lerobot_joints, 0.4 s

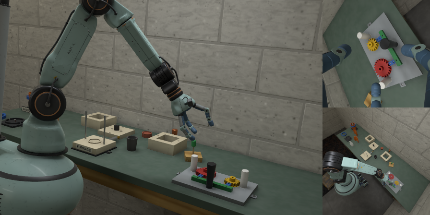R joints 41 13 122 -68 15 -87, 344 -406 241, 21 -59 -78, -28 73 -62, 88, tips 0 -52 147, 45 26 147, -45 26 147. Torso joints 289. Base. Camera -798 -892 606, 84 49 -23, 51 -86 7
{"j1.pos": 41.0, "j2.pos": 13.2, "j3.pos": 121.7, "j4.pos": -68.3, "j5.pos": 15.2, "j6.pos": -87.1, "grip.pos": 62, "thumb_x.pos": 0.0, "thumb_y.pos": -52.0, "thumb_z.pos": 146.8, "index_x.pos": 45.0, "index_y.pos": 25.8, "index_z.pos": 146.6, "middle_x.pos": -45.4, "middle_y.pos": 25.7, "middle_z.pos": 146.6, "t1.pos": 289.4, "forward.pos": 0.0, "left.pos": 0.0, "turn_left.pos": 0.0}

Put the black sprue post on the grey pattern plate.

{"j1.pos": 41.0, "j2.pos": 12.5, "j3.pos": 121.5, "j4.pos": -64.8, "j5.pos": 15.4, "j6.pos": -90.6, "grip.pos": 62, "thumb_x.pos": 0.0, "thumb_y.pos": -52.2, "thumb_z.pos": 146.1, "index_x.pos": 45.5, "index_y.pos": 26.1, "index_z.pos": 146.5, "middle_x.pos": -45.5, "middle_y.pos": 25.7, "middle_z.pos": 146.0, "t1.pos": 289.4, "forward.pos": 0.0, "left.pos": 0.0, "turn_left.pos": 0.0}
